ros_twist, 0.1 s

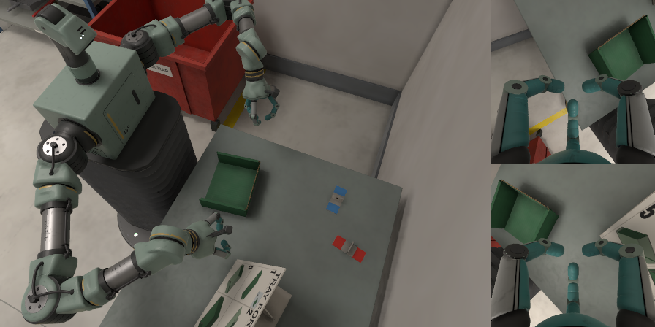R 492 -247 979, 23 44 -87, 10 -90 -43, 30, tips 0 -23 132, 20 12 133, -20 12 133. L 476 176 976, 27 -42 -87, -2 -90 43, 30, tips 0 23 133, 20 -11 133, -20 -12 133. Base. Camera 685 -467 1867, -20 46 -87, 94 33 -4

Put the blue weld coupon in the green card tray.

right_twist: {linear: {x: 0.000, y: 0.000, z: 0.000}, angular: {x: 0.00, y: 0.00, z: 0.00}}
right_gripper: {position: 0.030}
right_thumb: {thumb_x: 0.000, thumb_y: 0.000, thumb_z: 0.000}
right_index: {index_x: 0.000, index_y: 0.000, index_z: 0.000}
right_middle: {middle_x: 0.000, middle_y: 0.000, middle_z: 0.000}
left_twist: {linear: {x: 0.000, y: 0.000, z: 0.000}, angular: {x: 0.00, y: 0.00, z: 0.00}}
left_gripper: {position: 0.031}
left_thumb: {thumb_x: 0.000, thumb_y: 0.000, thumb_z: 0.000}
left_index: {index_x: 0.000, index_y: 0.000, index_z: 0.000}
left_middle: {middle_x: 0.000, middle_y: 0.000, middle_z: 0.000}
cmd_vel: {linear: {x: 0.000, y: -0.010}, angular: {z: 0.21}}
